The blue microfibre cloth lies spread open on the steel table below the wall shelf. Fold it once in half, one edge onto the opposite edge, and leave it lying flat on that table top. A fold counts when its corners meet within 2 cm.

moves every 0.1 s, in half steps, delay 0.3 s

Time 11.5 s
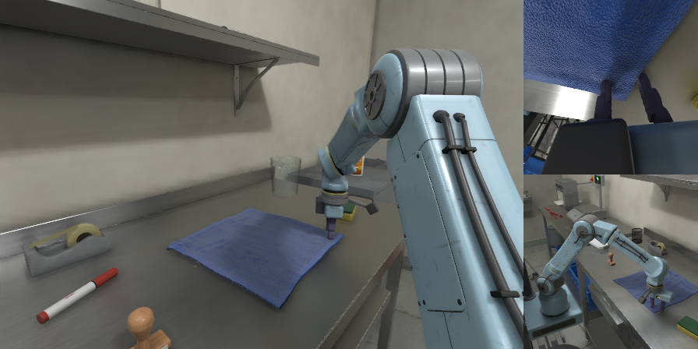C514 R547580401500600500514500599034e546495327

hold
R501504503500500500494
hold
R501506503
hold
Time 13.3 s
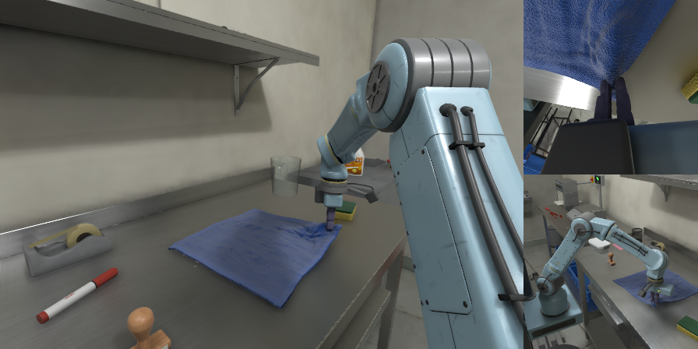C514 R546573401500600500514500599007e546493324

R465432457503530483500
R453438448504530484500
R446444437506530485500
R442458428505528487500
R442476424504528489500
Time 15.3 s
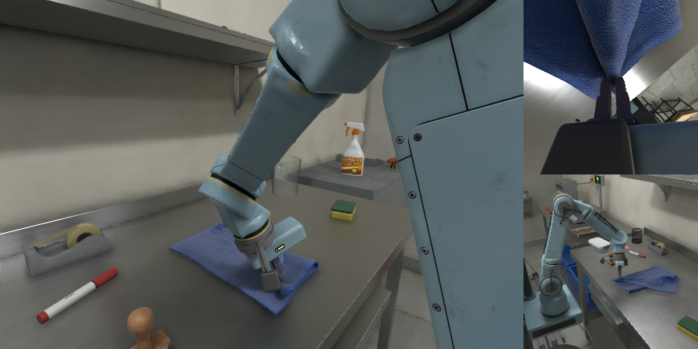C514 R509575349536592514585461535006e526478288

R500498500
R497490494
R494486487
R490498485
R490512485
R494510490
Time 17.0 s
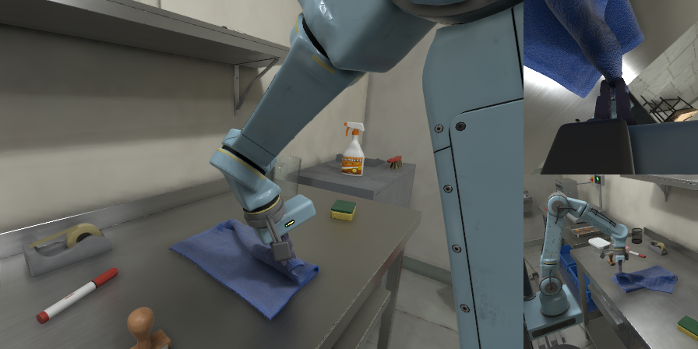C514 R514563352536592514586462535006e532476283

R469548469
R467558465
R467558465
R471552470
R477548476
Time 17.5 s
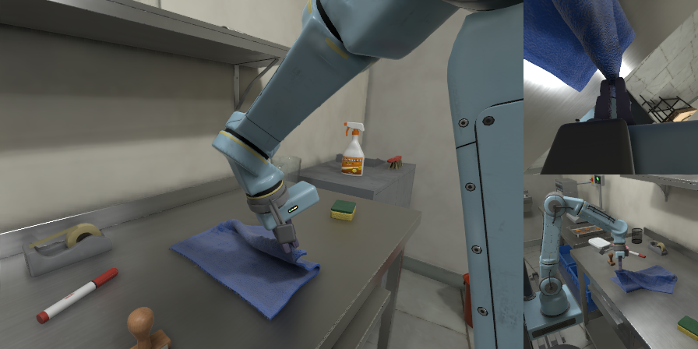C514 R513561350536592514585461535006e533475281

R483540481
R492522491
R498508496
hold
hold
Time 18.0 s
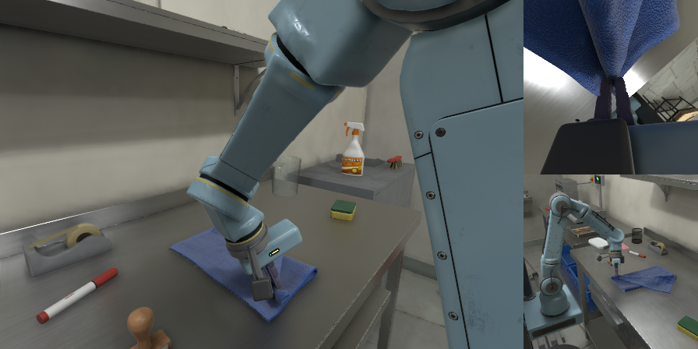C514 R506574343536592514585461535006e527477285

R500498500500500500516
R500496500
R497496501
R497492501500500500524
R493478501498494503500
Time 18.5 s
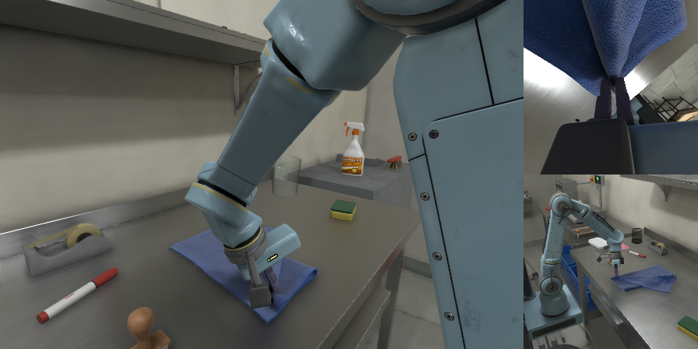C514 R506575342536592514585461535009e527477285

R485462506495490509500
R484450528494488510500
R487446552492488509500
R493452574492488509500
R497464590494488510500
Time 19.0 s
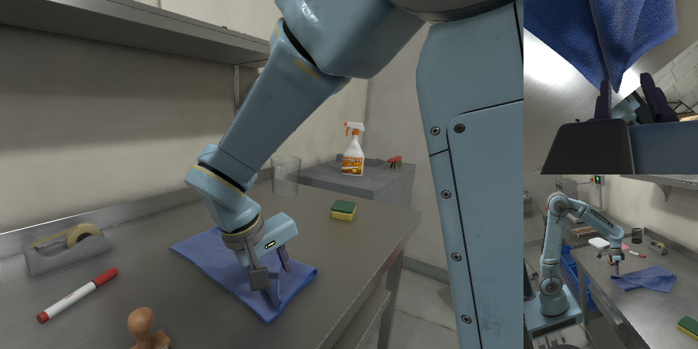C514 R503569343532594514585466540038e529476283

R504478599494488510500
R508488599494488510500
R512496601494488510500
R513502602495486509500
R513510599495488509500
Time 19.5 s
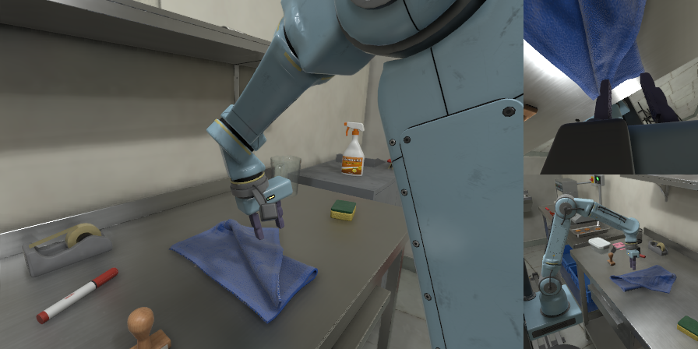C514 R503559366521597510583476551038e527478291

R513516599494488510500
R514524597494488510500
R514532593494488510500
R511540578494488510500
R509544558494488510500
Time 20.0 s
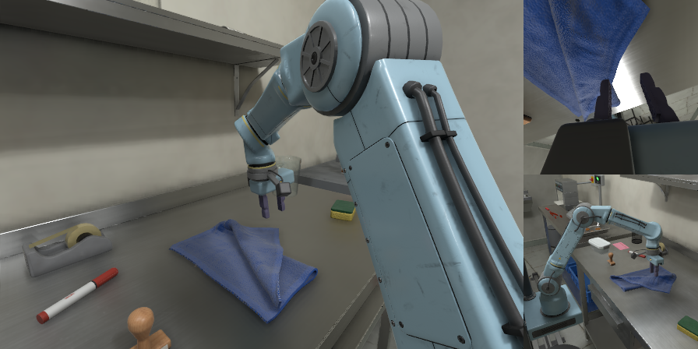C514 R506561393511599506578487562038e525487312

R505540532495488509500
R499532513495488509500
R499516502497492505500
R500504500
R500500500
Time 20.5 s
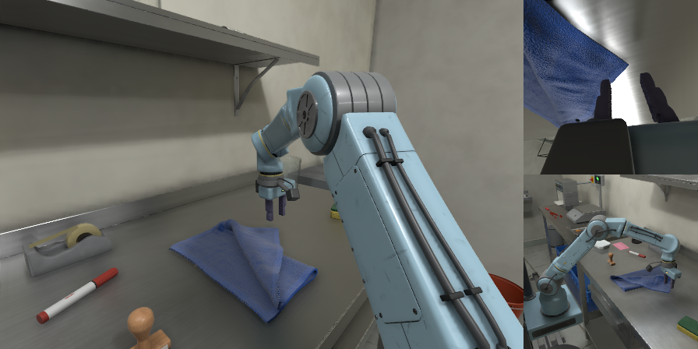C514 R509571409502600501571498571038e526500331

hold
R500502500
R502512501500504500500
R502524504499506502500
R501530503499508502500
R501530503500508500500
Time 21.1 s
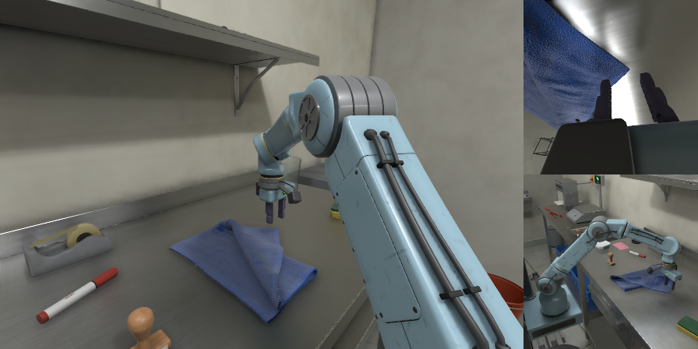C514 R509573409500600500569500572038e527501332

R500522500500506500500
R500514500500506500491
R502506501
R501504503500502500483
hold
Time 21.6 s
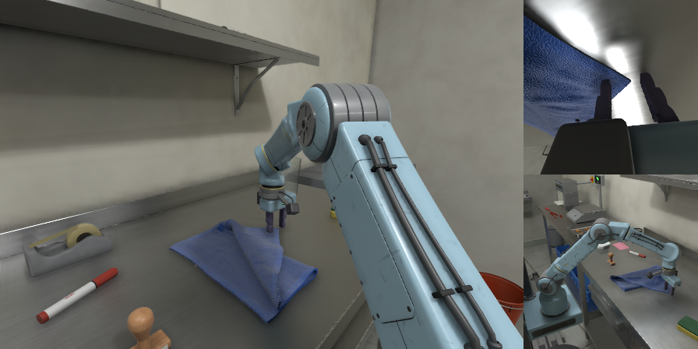C514 R509580410500600500574500568038e527503334

R502504501500500500474
R502504501
R503504502500500500477
hold
R502506501
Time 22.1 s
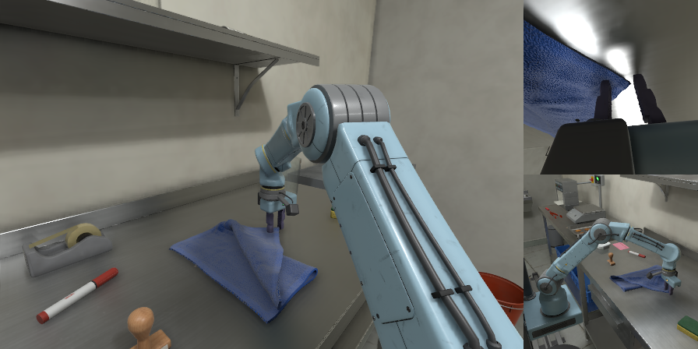C514 R509580410499600500575500566023e527503334

R501506503
R502500501
R498474496
R492450491
R491458492
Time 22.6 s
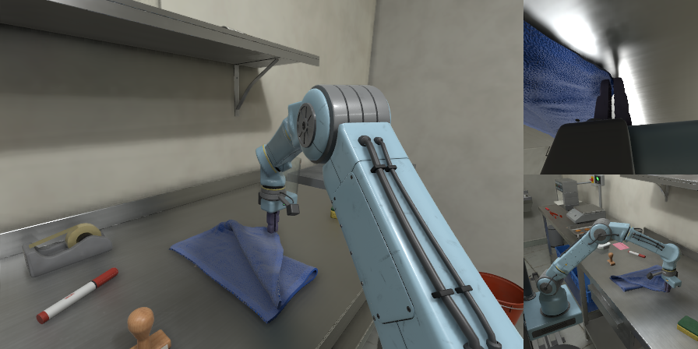C514 R510580410499600500575500566004e527504335

hold
R499500502
hold
R502502501
R505520503
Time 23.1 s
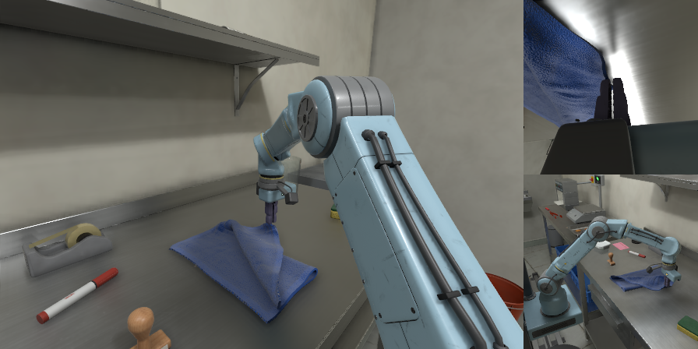C514 R508573409500600500575500566004e527501332

R508534507500500500518
R506532506
R502516501500500500532
R498504496
R495496497
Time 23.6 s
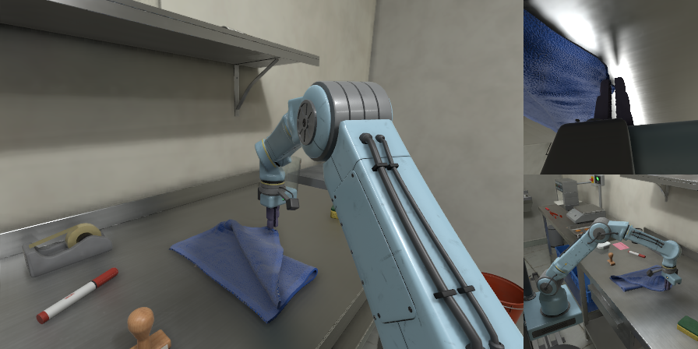C514 R509578410500600500575500566010e527503333

R494474494
R494458494
R498470496
hold
R500500500
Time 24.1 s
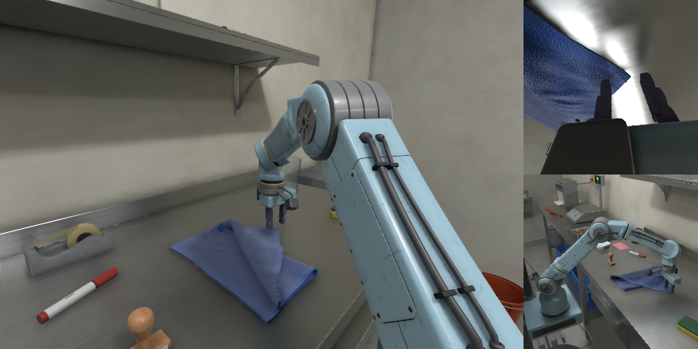C514 R508575409500600500575500566038e527502333

hold
R499502502
R502512505500498500500
R503524506
R504532505500498500500e507510511
R502532504e507510511
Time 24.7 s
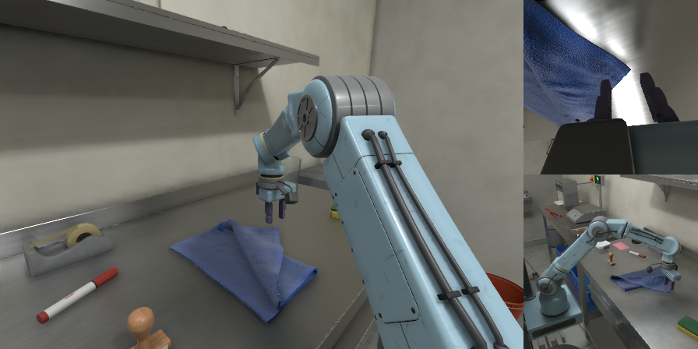C514 R508573409500600500575500566038e527501332

R502524504501498498500
R499514502501498498491
R500506500
R502504501500500500485
hold
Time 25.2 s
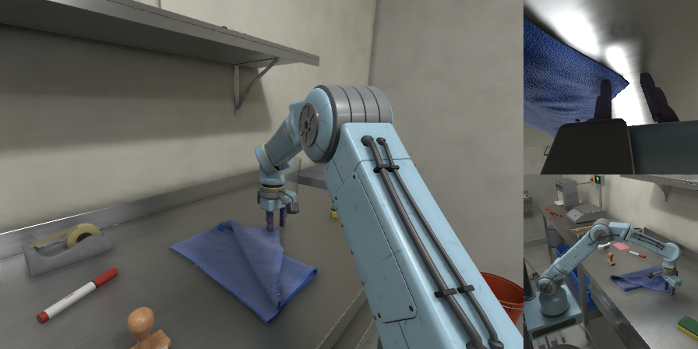C514 R509580410500600500574500568038e528504335

R502506501500500500489
R502506501
R503506502500500500493
hold
R502508501
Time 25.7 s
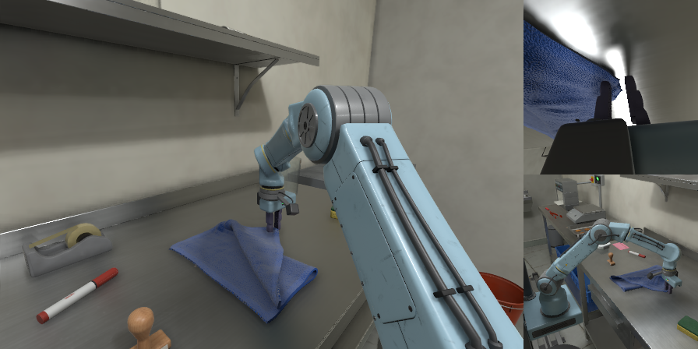C514 R509580411500600501573499568014e528504335

R502508501
R502502501
R498476496498500499500
R492450491
R492458493
R497484498
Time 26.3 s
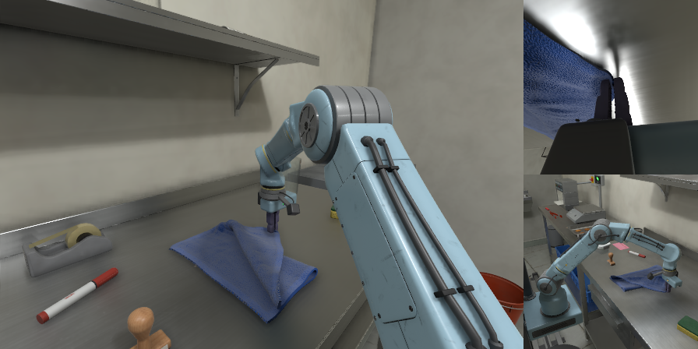C514 R509580411500600501573500568005e528504335

hold
hold
R492482493505510498500
R483462486508518498500
R470442476509520496500
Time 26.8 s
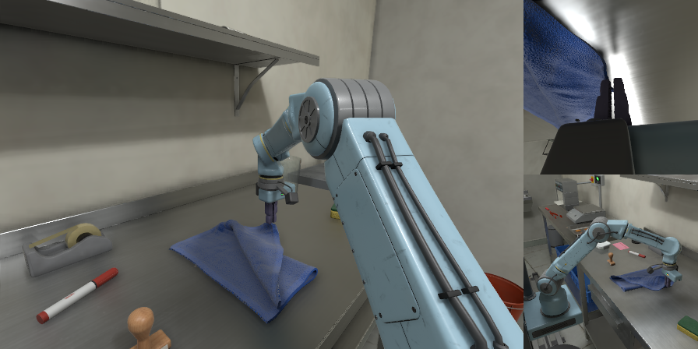C514 R508573410500600500573500568004e527502333

R457432474509522496500
R442430469509522496500
R431436468509522496500
R421454469509520496500
R412468469509522496500
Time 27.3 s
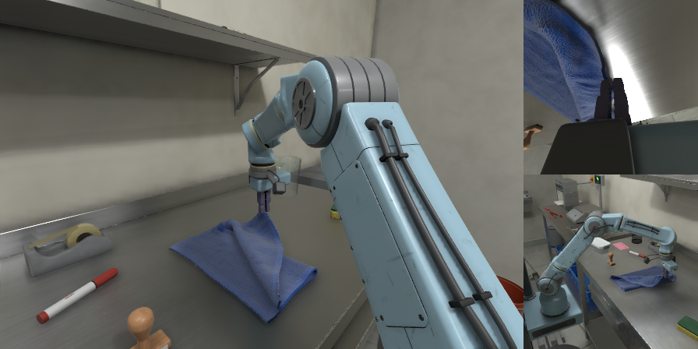C514 R502562405503600507582494556004e524496325

R408488468509522496500
R407508470510522494500
R412530469509520496500
R418548470509520496500
R429564476509522496500
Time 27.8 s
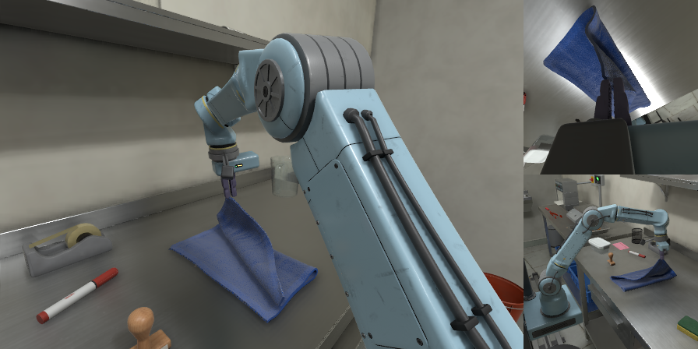C514 R480551397509599514592486537004e512494316

R437574481509522496500
R449574489509522496500
R456566496509522496500
R472548500509522496500
R481532501509518496500
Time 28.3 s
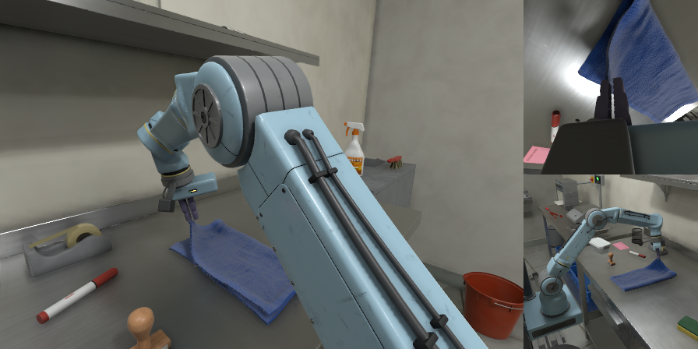C514 R459564390517596521596479517004e497500314

R492514502507512499500
R497504501503504499500
hold
hold
R500500500500500500518
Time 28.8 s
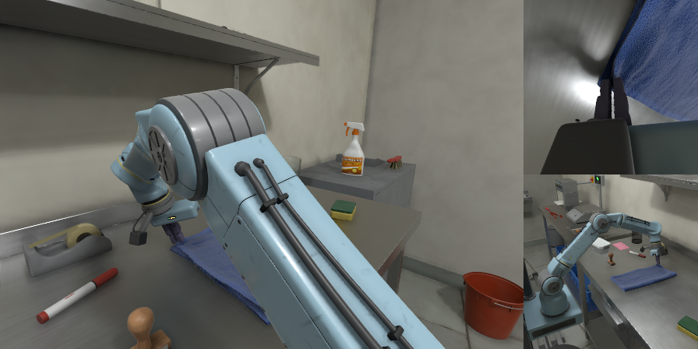C514 R451576389524594525597476498004e487507314

R500498500
R498496499
R498492496499498502525
R497478494496488502500
R498460492493480501500
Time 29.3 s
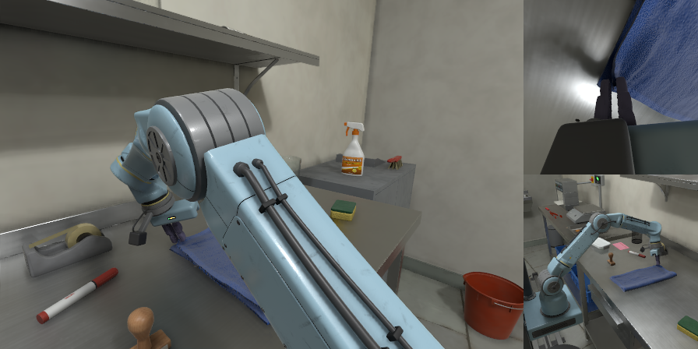C514 R452576389524594525597476497013e487507314

R509442489490476501500
R526430487490474501500
R552430490492474502500
R570442494492474502500
R585456500492474502500
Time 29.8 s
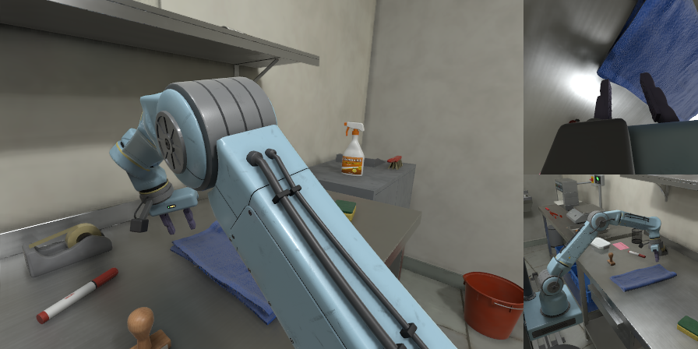C514 R452567387520595523597477511038e491503312

R593464502492474502500
R595474508490476501500
R595480508490476501500
R596486509492474502500
R599488508492474502500
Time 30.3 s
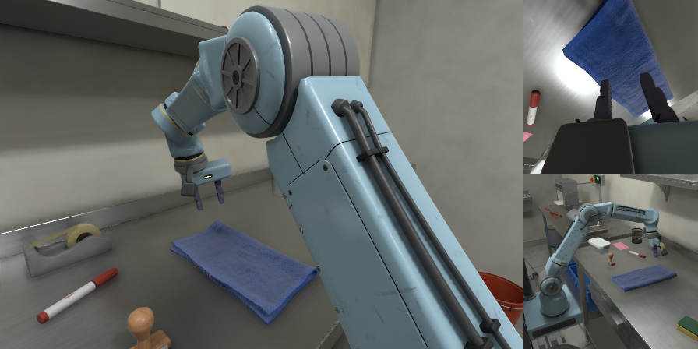C514 R471553386513597520591481536038e508491308

R600492511490474501500
R597494511490474501500
R599496512492474502500
R599498512492474502500
R599500512492474502500
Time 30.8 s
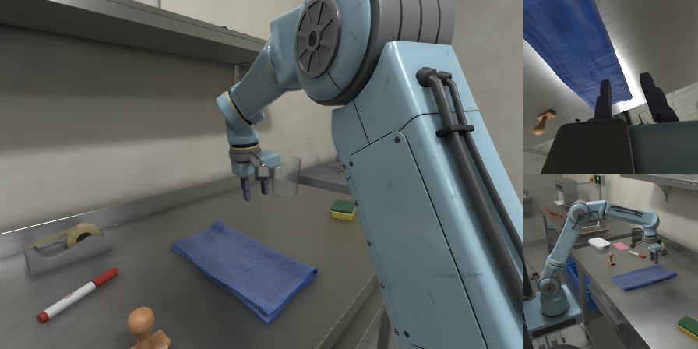C514 R498549388507599514580486558038e524485306

R599500512492474502500
R586500510492474502500
R571502508491474500500
R550502505491474500500
R534502505492476502500
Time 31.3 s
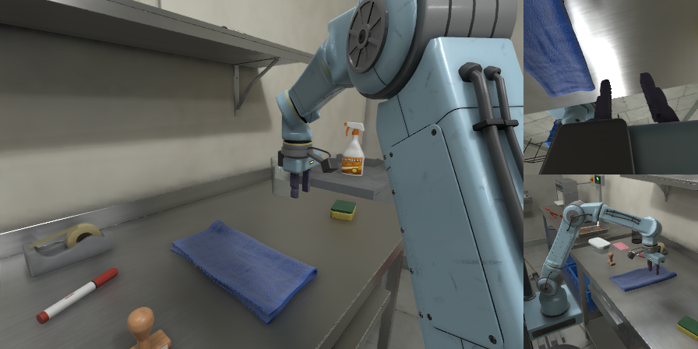C514 R525548392502600507564494577038e535484308

R517502503495486502500
R506500501
R498498499
hold
hold
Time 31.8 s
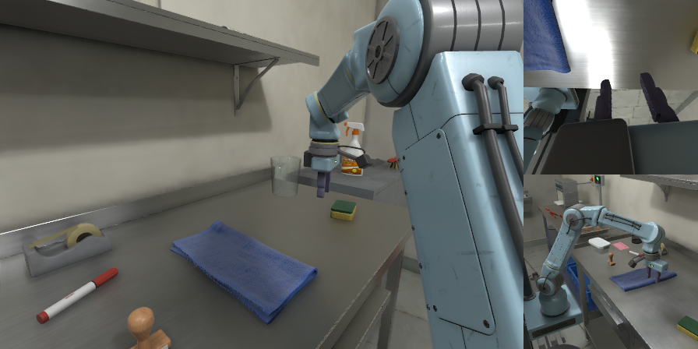C514 R538549393500600499546501589038e541485313

hold
hold
hold
hold
hold
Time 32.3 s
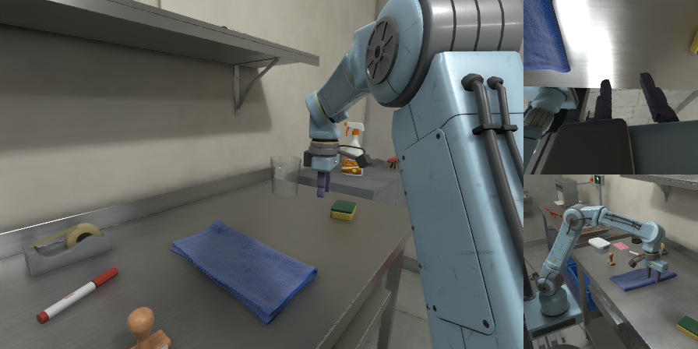C514 R537549393500600499546500589038e541485312

hold
hold
hold
hold
hold
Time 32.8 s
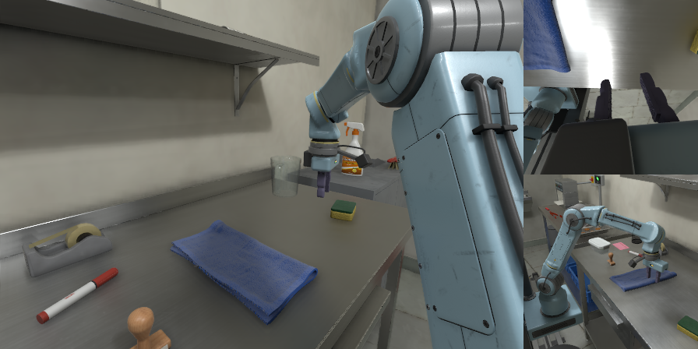C514 R537549393500600499546500589038e541485312

done
